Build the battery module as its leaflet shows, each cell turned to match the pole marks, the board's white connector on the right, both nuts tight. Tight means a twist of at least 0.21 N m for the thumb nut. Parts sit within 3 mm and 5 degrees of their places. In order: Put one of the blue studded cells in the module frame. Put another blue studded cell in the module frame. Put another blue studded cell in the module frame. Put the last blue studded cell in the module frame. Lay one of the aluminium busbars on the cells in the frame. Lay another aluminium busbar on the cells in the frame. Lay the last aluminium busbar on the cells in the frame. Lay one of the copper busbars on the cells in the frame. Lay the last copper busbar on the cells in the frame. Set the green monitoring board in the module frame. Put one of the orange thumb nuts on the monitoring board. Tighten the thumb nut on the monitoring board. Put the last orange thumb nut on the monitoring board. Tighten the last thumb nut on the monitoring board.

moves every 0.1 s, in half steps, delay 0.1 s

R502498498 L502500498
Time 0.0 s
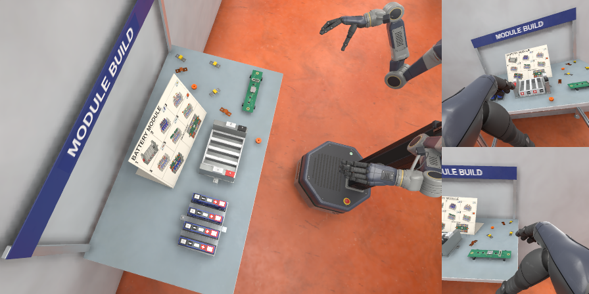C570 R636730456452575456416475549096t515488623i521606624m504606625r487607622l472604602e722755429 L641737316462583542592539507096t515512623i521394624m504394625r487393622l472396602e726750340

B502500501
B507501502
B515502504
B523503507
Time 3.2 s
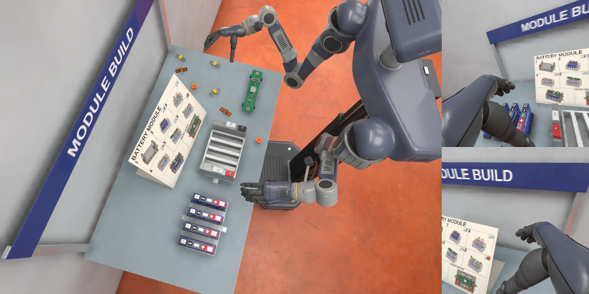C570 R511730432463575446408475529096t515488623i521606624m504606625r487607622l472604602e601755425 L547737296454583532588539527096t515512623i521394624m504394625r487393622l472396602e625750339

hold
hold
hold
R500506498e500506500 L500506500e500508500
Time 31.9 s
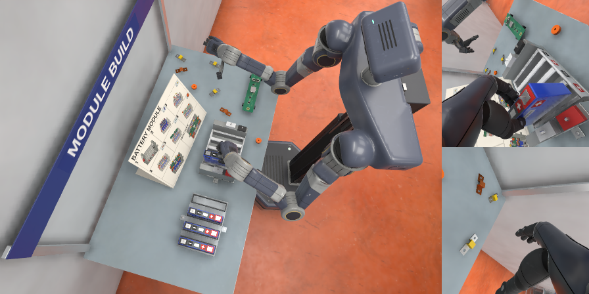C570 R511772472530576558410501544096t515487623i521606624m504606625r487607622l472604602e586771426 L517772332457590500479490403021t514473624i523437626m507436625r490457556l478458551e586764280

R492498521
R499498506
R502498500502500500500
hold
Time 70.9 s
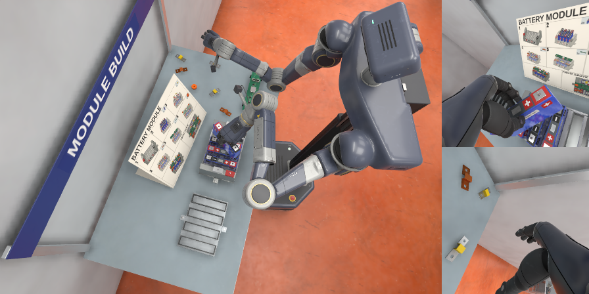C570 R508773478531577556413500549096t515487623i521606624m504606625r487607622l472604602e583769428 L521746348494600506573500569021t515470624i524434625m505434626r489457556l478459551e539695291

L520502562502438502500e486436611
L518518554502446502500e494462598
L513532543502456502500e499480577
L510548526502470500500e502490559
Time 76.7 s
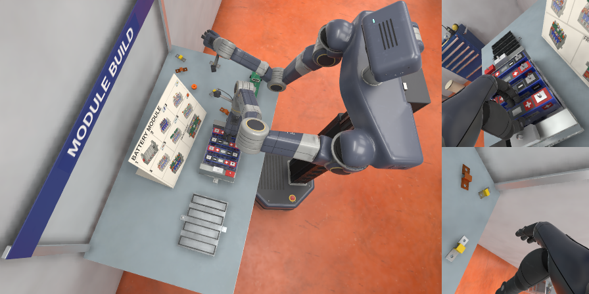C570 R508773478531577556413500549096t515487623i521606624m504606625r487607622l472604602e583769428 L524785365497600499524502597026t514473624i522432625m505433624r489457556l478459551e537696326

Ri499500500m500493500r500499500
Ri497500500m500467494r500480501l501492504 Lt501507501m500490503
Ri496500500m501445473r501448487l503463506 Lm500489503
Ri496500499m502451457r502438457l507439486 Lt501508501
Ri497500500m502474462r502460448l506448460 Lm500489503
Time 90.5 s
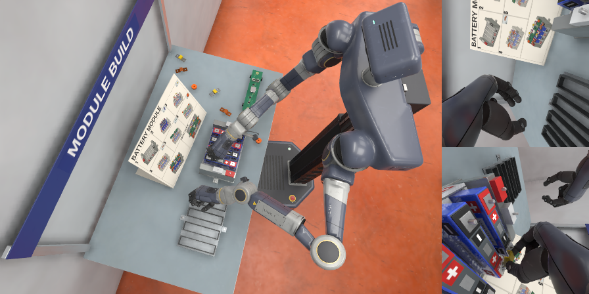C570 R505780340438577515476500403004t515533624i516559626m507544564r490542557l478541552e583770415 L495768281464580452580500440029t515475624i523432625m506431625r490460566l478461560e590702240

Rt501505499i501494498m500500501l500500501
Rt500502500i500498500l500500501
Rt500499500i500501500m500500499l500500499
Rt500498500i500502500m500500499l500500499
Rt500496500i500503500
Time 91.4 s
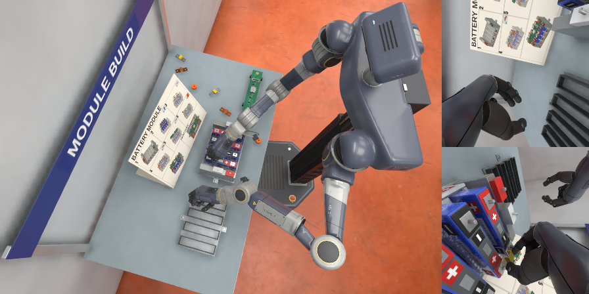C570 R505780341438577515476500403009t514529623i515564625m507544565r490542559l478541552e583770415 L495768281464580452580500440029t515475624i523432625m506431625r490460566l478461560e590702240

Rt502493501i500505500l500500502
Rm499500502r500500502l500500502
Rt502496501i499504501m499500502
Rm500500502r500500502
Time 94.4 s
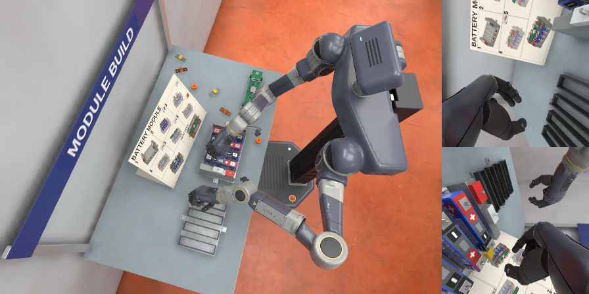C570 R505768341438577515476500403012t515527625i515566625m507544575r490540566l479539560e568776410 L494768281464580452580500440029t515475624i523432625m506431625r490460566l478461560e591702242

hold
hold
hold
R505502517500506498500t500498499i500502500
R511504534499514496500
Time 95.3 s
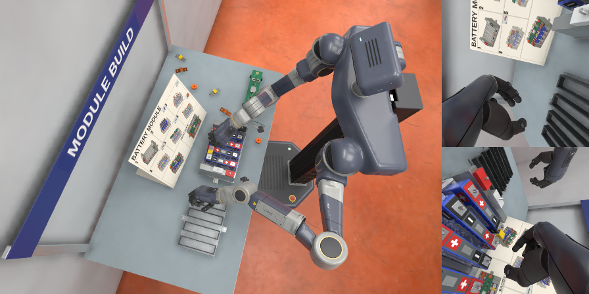C570 R508770356448581526455499411015t515525624i515568625m507544575r490540566l479539560e573780413 L495768281464580452580500440029t515475624i523432625m506431625r490460566l478461560e591702242

R507516617494550489500
R499516619493550491500
R492516620493550491500
R486516619491550492500
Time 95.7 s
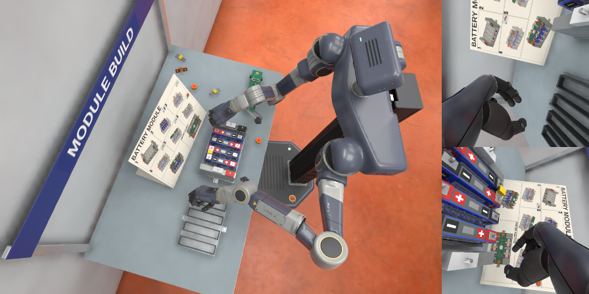C570 R509774382466586538425500433015t515525624i515568625m507544575r490540566l479539560e581784418 L495768281464580452580500440029t515475624i523432625m506431625r490460566l478461560e591702242

R479514618491548494500
R473516617491546494500
R469516616490544496500
R463518615492542497500
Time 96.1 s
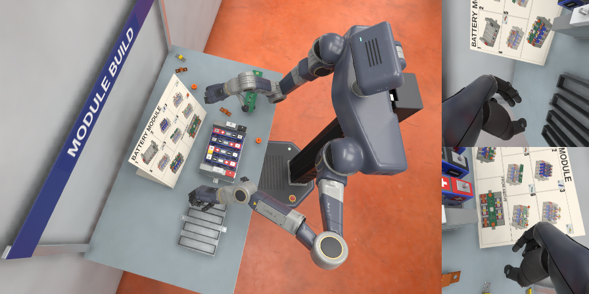C570 R505778408485591540407500464015t515525624i515568625m507544575r490540566l479539560e584785421 L495768281464580452580500440029t515475624i523432625m506431625r490460566l478461560e591702242

R459520613492540497500
R456522610490540498500
R454526608490538500500
R450526607491538503500
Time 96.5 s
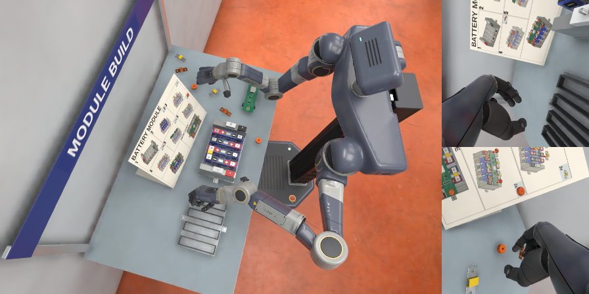C570 R494784435500594534400501498015t515525624i515568625m507544575r490540566l479539560e580783426 L494768281464580452580500440029t515475624i523432625m506431625r490460566l478461560e591702241

R446526607493538503500
R444526604493536503500
R443524602493534503500
R439522601493534505500
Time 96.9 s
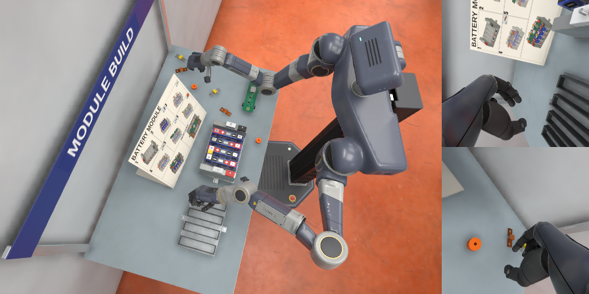C570 R482790458509596527404501526015t515525624i515568625m507544575r490540566l479539560e571777430 L494768281464580452580500440029t515475624i523432625m506431625r490460566l478461560e591702241

R437522599493532505500
R437522597493532505500
R439520589495530505500
R445518578497526506500
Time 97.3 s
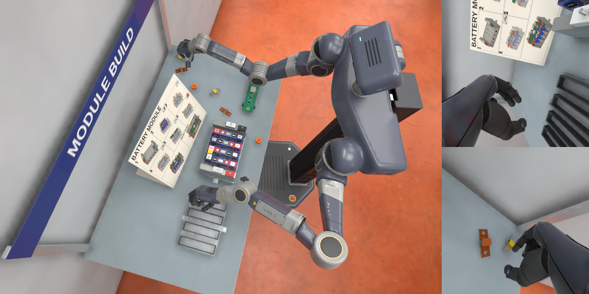C570 R470795477512597520412502547015t515525624i515568625m507544575r490540566l479539560e562768435 L494768281464580452580500440029t515475624i523432625m506431625r490460566l478461560e591702241

R460512556497518506500
R474504536499510506500
R487500516501504504500
R497498504502502502500
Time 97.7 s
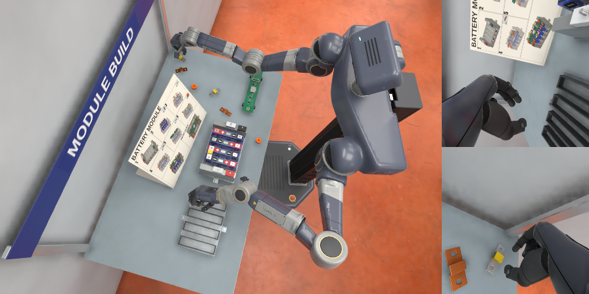C570 R462798488512598516418501557015t515525624i515568625m507544575r490540566l479539560e552753441 L494768281464580452580500440029t515475624i523432625m506431625r490460566l478461560e591702241

hold
hold
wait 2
R502498498
R503498496
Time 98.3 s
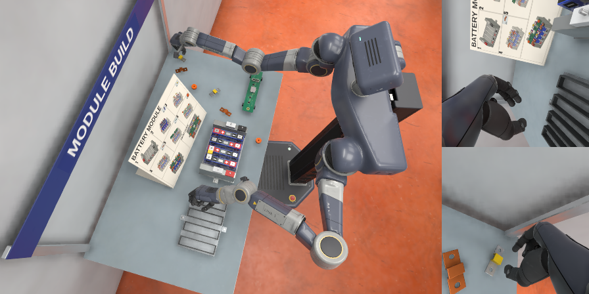C570 R461798488512598517418500558015t515525624i515568625m507544575r490540566l479539560e552753441 L494768281464580452580500440029t515475624i523432625m506431625r490460566l478461560e591702241

hold
hold
hold
R506512501500498500500
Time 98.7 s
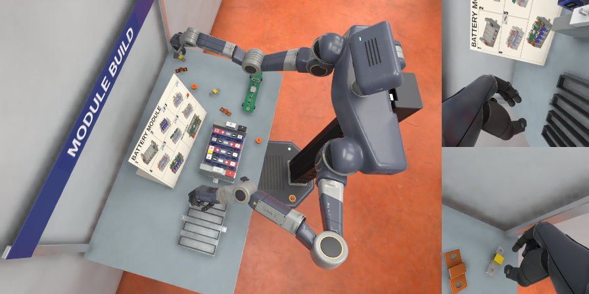C570 R461798487512598517418500558015t515525624i515568625m507544575r490540566l479539560e552753441 L494768281464580452580500440029t515475624i523432625m506431625r490460566l478461560e591702241

R506526499
R506536499500498498500
R504536501
R504528501
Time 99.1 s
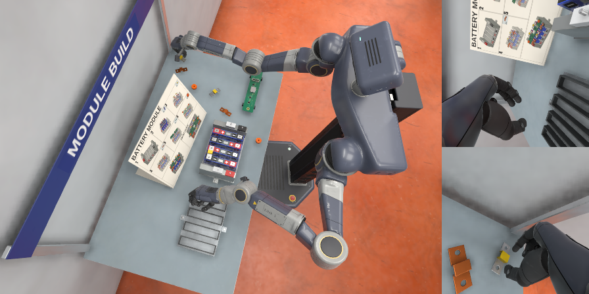C570 R462804487512598517417501556015t515525624i515568625m507544575r490540566l479539560e553754441 L495768281464580452580500440029t515475624i523432625m506431625r490460566l478461560e591702241

R504516501
hold
R504502499
hold
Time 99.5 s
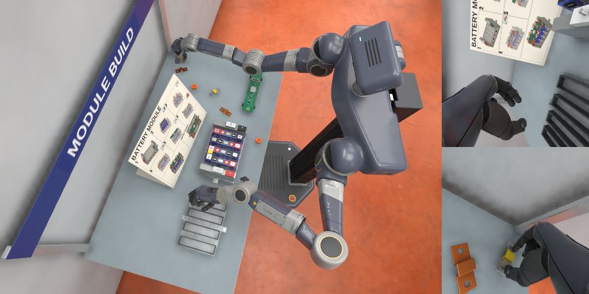C570 R462807487512598517417500556015t515525624i515568625m507544575r490540566l479539560e553754441 L495768281464580452580500440029t515475624i523432625m506431625r490460566l478461560e591702241

hold
Rt500505500i500496500
hold
Rt500501500i500496500
Ri500496500
Ri500496500
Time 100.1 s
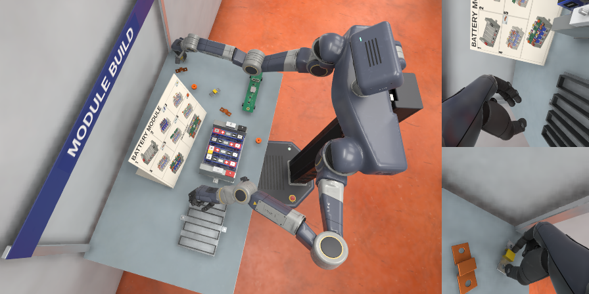C570 R462807487512598517417500556012t515527625i515564625m507544575r490540566l479539560e553754441 L495768281464580452580500440029t515475624i523432625m506431625r490460566l478461560e591702241

Ri500495500
Ri501495500
Rt500501500i500498500
Rt501507498i501495498m500500499r500500499l500500499
Rt501512497i502491496m500500497r500500497l500500497
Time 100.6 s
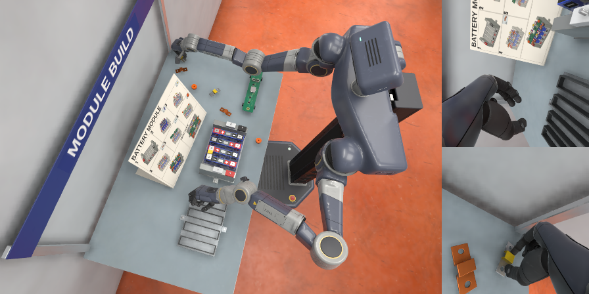C570 R462807487512598517417500556010t515527625i516560626m507544575r490540566l479539560e553754441 L495768281464580452580500440029t515475624i523432625m506431625r490460566l478461560e591702241

Rt501515496i502487495
Rm500500497r500500497l501500497
Rm500500497r500500497l501501497
Rm500500497
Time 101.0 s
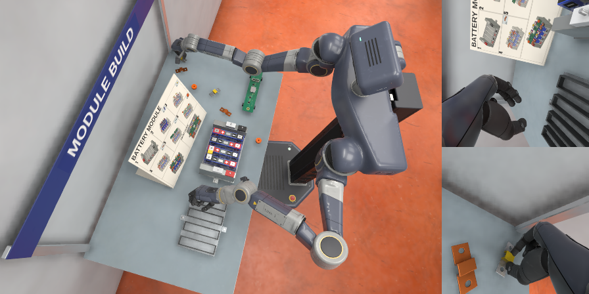C570 R462807487512598517417500556004t515532624i516558624m507544571r491540562l479539556e553754441 L495768281464580452580500440029t515475624i523432625m506431625r490460566l478461560e591702241

Rm500500497r500500497l500500498
Rm500500497l500500498
Rm500500497r500501497l500500498
R504496501
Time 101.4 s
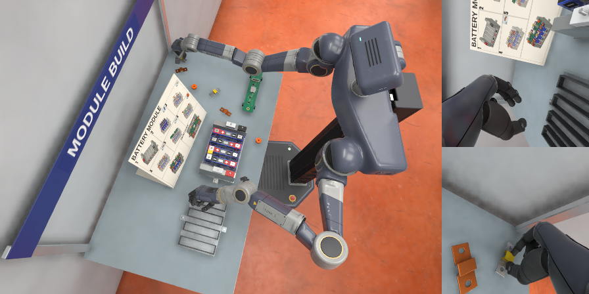C570 R462807487512598517417500556004t515532624i516558624m507544567r491540559l479540553e553754441 L495768281464580452580500440029t515475624i523432625m506431625r490460566l478461560e591702241

R504488499500498500500m500500497r499501498l500501498
R512478488500494502500t501509497i501491497m500500497r499501499
R527470472500490502500t501505499i501495499
R544468455500484500500t501504499i501496499m500501499r500502500l500501500
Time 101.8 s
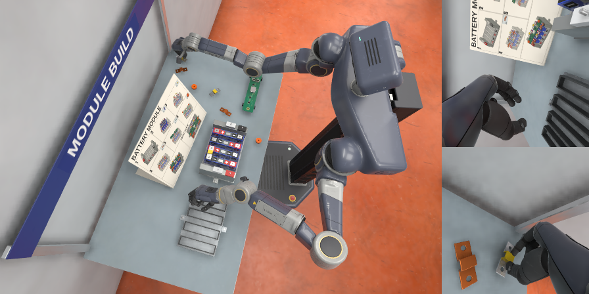C570 R464804485511598517416500554004t515532624i516558624m507544564r490541557l479541551e555757440 L494768281464580452580500440029t515475624i523432625m506431625r490460566l478461560e591702241

R557472436500476498500t501506499i501494498
R567476424500470498500t501508498i501492497r500501499
R573476413500466500500t501510498i501490497
R577476403498462500500t501511497i501489497e566554478
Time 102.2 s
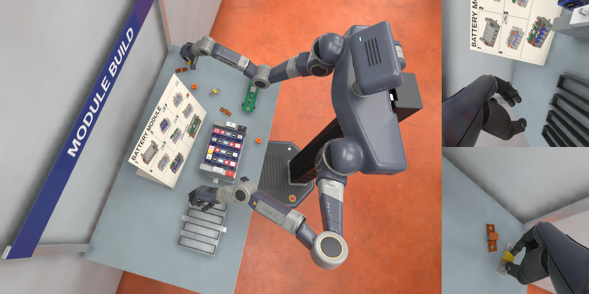C570 R478798468506598520406499534005t515531624i516558625m507545563r490543556l478542551e570776432 L495768281464580452580500440029t515475624i523432625m506431625r490460566l478461560e591702241

R575476399498460498500t501512496i502489496
R573474399500460498500
R570474396498458498500t501513496i502486495
R566474395498456498500i502487496
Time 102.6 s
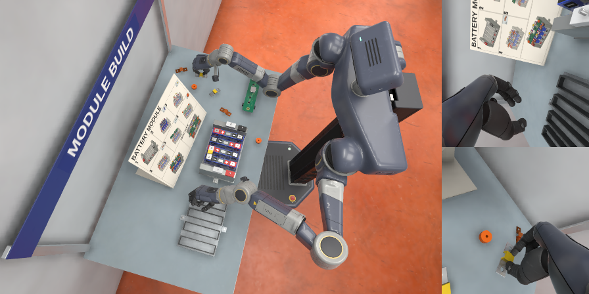C570 R492793449501598521400499508004t515532624i516558625m507545563r490543556l478542551e581783429 L495768281464580452580500440029t515475624i523432625m506431625r490460566l478461560e591702242

R562472393498454498500
R557470390498452498500
R553470389500452498500
R547470388500450500500
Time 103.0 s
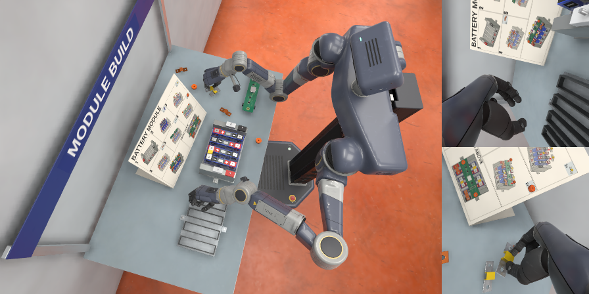C570 R505787425494598521404500473004t515532624i516558625m507545563r490543556l478542551e589787425 L495768281464580452580500440029t515475624i523432625m506431625r490460566l478461560e591702242

R539468385498448500500
R531466384498446498500
R523464382498444498500
R513466383498442500500
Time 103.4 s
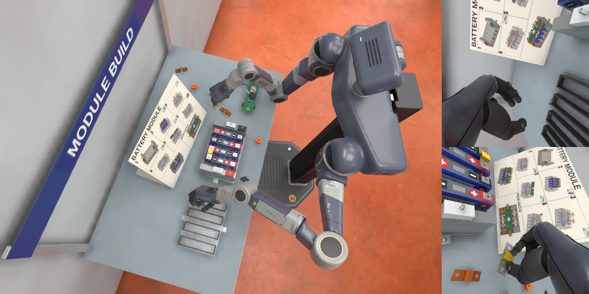C570 R513780399487598517422500438004t515532624i516558625m507545563r490543556l478542551e587787423 L495768281464580452580500440029t515475624i523432625m506431625r490460566l478461560e591702242

R501470381500440500500
R495476386500440500500
R488488399498446500500
R485498417498456500500
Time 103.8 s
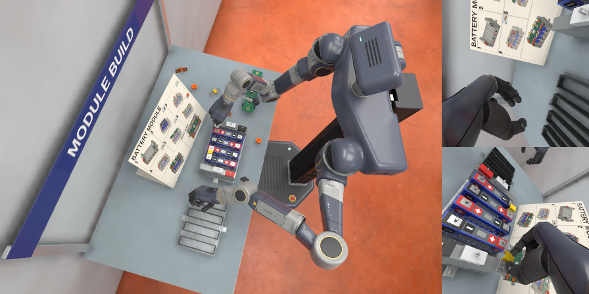C570 R512774374481598510456501410004t515532624i516558625m507545563r490543556l478542551e575781419 L494768281464580452580500440029t515475624i523432625m506431625r490460566l478461560e591702242

R489504445498472500500
R492506472498484500500
R495504491l500500499
Rt501508498i501491497m500500499
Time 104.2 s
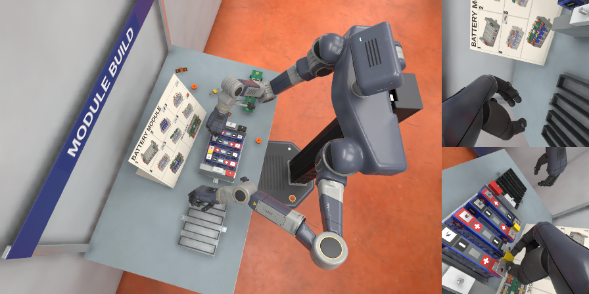C570 R510775363480598506474501403004t515532624i516558625m507545563r490543556l478542551e569777416 L494768281464580452580500440029t515475624i523432625m506431625r490460566l478461560e591702241

Rt501505499i501494498m499500500
Rm500499501r500500501l501500501
Rm500499502
Rl501499502
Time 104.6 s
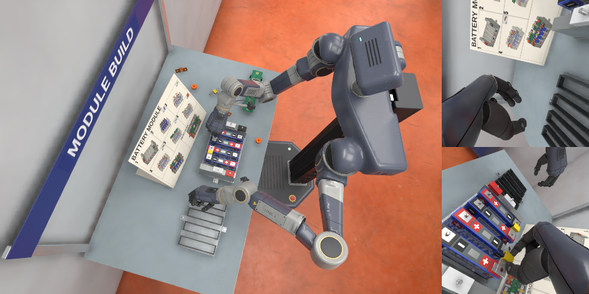C570 R510775363480598506474500403005t515531624i516558625m507545563r490543556l478542551e569777416 L495768281464580452580500440029t515475624i523432625m506431625r490460566l478461560e591702242

hold
R501498504
hold
hold
R500500500498500500500
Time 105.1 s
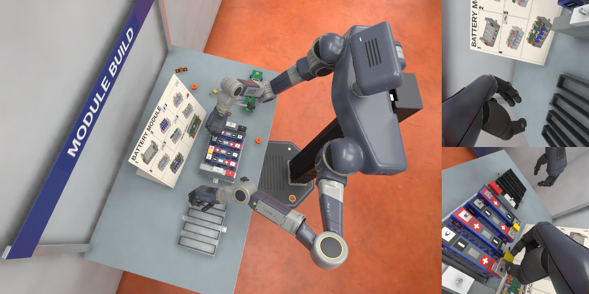C570 R509775363480598506474500403005t515531624i516558625m507544564r490543557l479541552e569777417 L494768281464580452580500440029t515475624i523432625m506431625r490460566l478461560e591702242

R498502498498500498500
R498506498499500496500
R500510498497500495500
R500514500
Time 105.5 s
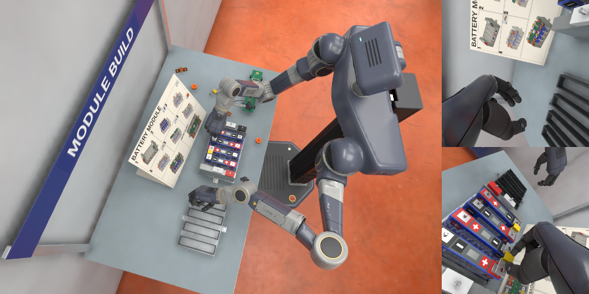C570 R509777362483598505474500403005t515531624i516558625m507544564r490543557l479541552e569777416 L494768281464580452580500440029t515475624i523432625m506431625r490460566l478461560e591702242

R502516502
R504512503
R502508502
hold
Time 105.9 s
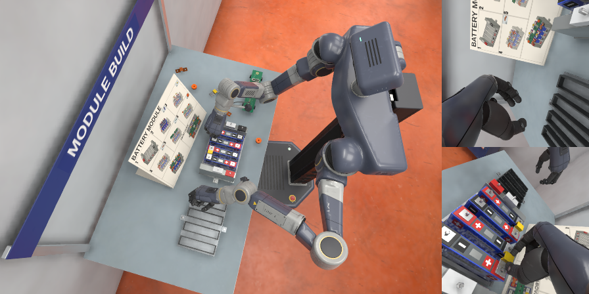C570 R509780362483599504474499403005t515531624i516558625m507544564r490543557l479541552e571778417 L495768281464580452580500440029t515475624i523432625m506431625r490460566l478461560e591702242

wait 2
Rt500503499i500497499
Rt500501500i500499500
Rt500498500i500501500
Rt500497500i500503500
Rt500496500i499504500
hold
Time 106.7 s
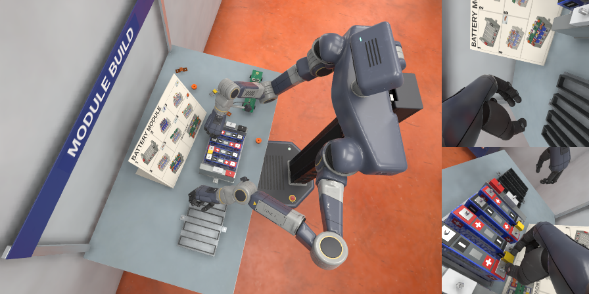C570 R509780362483599504474499403008t515528624i516559625m507544565r490543557l479541552e571778417 L495768281464580452580500440029t515475624i523432625m506431625r490460566l478461560e591702242

Rt501497500i500502500
R504500503t501497500
Rt501497500
Rt501496501
hold
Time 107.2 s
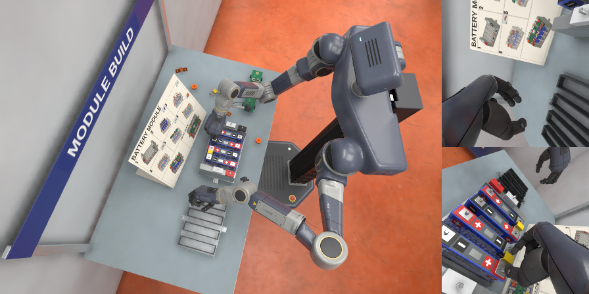C570 R509780362483598504474499403011t515527624i516562625m507544565r490543557l479541552e571778417 L494768281464580452580500440029t515475624i523432625m506431625r490460566l478461560e591702241

hold
R504492503t501495500i499505500m500500501r500500501l500500501
R504480503t501494500i499507500m500498503r500500503l500499502
R503462509500502502500m500497504r500500504
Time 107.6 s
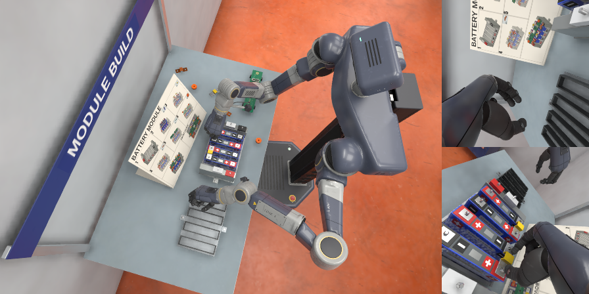C570 R509780362483599504474499403014t515525624i516563625m507544565r490542557l479541553e571778417 L494768281464580452580500440029t515475624i523432625m506431625r490460566l478461560e591702241

R501450518501504504500t500502500i500502500m500500506r500500504l501498503
R503456543503510509500t500504500m500501505r500497504l501498503
R505472570504516513500r500498504
R504500596507524517500m499500502r500499503l500500502
